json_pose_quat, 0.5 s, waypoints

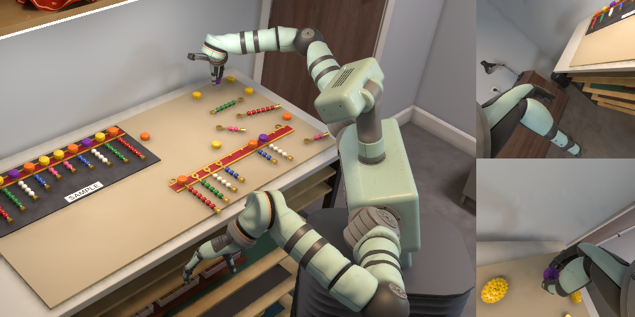R 509 -612 60, 0 0 -100, -21 -98 0, 22, tips 13 21 104, 18 56 105, 3 56 105. L 476 372 182, 0 0 -100, -96 -29 0, 81, tips 13 10 103, 18 -89 104, 3 -90 105. Base. Camera 485 1325 1227, -3 -79 -61, -100 -3 9
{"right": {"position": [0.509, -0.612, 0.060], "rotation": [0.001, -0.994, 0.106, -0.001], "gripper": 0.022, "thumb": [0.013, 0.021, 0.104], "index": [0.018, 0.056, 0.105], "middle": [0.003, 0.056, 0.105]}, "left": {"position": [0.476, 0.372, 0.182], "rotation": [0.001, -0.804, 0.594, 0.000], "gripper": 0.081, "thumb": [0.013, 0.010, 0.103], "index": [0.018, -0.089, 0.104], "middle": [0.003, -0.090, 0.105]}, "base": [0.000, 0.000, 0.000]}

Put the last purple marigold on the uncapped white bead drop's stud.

{"right": {"position": [0.509, -0.427, 0.073], "rotation": [0.000, -0.999, -0.033, 0.001], "gripper": 0.007, "thumb": [0.014, 0.033, 0.101], "index": [0.018, 0.048, 0.103], "middle": [0.003, 0.052, 0.104]}, "left": {"position": [0.476, 0.373, 0.182], "rotation": [0.000, -0.804, 0.594, -0.001]}}
